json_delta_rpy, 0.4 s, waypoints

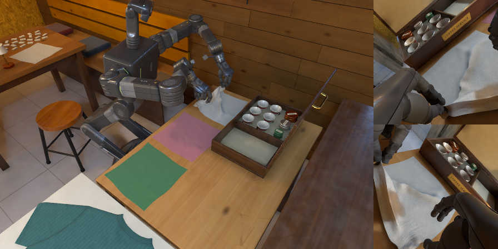R 406 59 66, 0 2 -100, 100 1 0, 41, tips 15 20 124, 24 77 125, 6 76 125, -10 40 66, -22 39 59. L 477 229 69, -3 -7 -100, -91 42 0, 0, tips 14 -39 125, 23 -48 125, 6 -49 126, -10 -43 56, -22 -42 51. Base. Camera 780 -1019 899, -30 68 -67, 92 38 -2

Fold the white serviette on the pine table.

{"right": {"position": {"x": -11.3, "y": 8.6, "z": -6.9}, "rotation": {"roll": -1.0, "pitch": 0.1, "yaw": 4.1}, "grip": 0.33, "thumb": {"thumb_x": 0.3, "thumb_y": 6.1, "thumb_z": -0.8}, "index": {"index_x": 0.0, "index_y": -5.2, "index_z": 0.0}, "middle": {"middle_x": 0.0, "middle_y": -5.3, "middle_z": 0.0}, "ring": {"ring_x": 0.0, "ring_y": 0.0, "ring_z": -1.4}, "little": {"little_x": 1.0, "little_y": 0.0, "little_z": 0.0}}, "left": {"position": {"x": 0.0, "y": -0.1, "z": 0.0}, "thumb": {"thumb_x": 4.5, "thumb_y": -32.0, "thumb_z": -14.3}, "index": {"index_x": -4.4, "index_y": 14.5, "index_z": -6.4}, "middle": {"middle_x": -1.9, "middle_y": 14.7, "middle_z": -8.5}, "ring": {"ring_x": -0.1, "ring_y": -0.3, "ring_z": -0.1}, "little": {"little_x": 0.4, "little_y": 0.0, "little_z": -0.1}}, "base": {"forward": 0.2, "left": -0.2, "turn_left": 0.0}}
